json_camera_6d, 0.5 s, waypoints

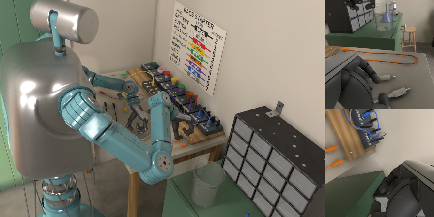R 96 126 1331, 18 95 26, 79 -29 54, 12, tips 18 28 107, 17 66 108, 6 44 75. L -135 116 1498, -34 94 1, -89 -32 32, 12, tips 17 -28 107, 17 -66 108, 7 -44 74. Base. Camera 994, 9 -81 -58
{"right": {"position": [0.096, 0.126, 1.331], "rotation": [-0.588, -0.112, 0.801, 0.789, -0.295, 0.539], "gripper": 0.012, "thumb": [0.018, 0.028, 0.107], "index": [0.017, 0.066, 0.108], "middle": [0.006, 0.044, 0.075]}, "left": {"position": [-0.135, 0.116, 1.498], "rotation": [-0.305, -0.098, -0.947, -0.891, -0.323, 0.320], "gripper": 0.012, "thumb": [0.017, -0.028, 0.107], "index": [0.017, -0.066, 0.108], "middle": [0.007, -0.044, 0.074]}, "base": [0.000, 0.000, 0.000]}

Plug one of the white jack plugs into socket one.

{"right": {"position": [0.096, 0.126, 1.331], "rotation": [-0.588, -0.112, 0.801, 0.789, -0.295, 0.538], "gripper": 0.012, "thumb": [0.017, 0.027, 0.106], "index": [0.017, 0.066, 0.108], "middle": [0.006, 0.044, 0.075]}, "left": {"position": [-0.153, 0.149, 1.488], "rotation": [-0.305, -0.098, -0.947, -0.891, -0.322, 0.320], "gripper": 0.012, "thumb": [0.017, -0.028, 0.107], "index": [0.018, -0.066, 0.108], "middle": [0.007, -0.044, 0.074]}, "base": [0.000, 0.000, 0.000]}
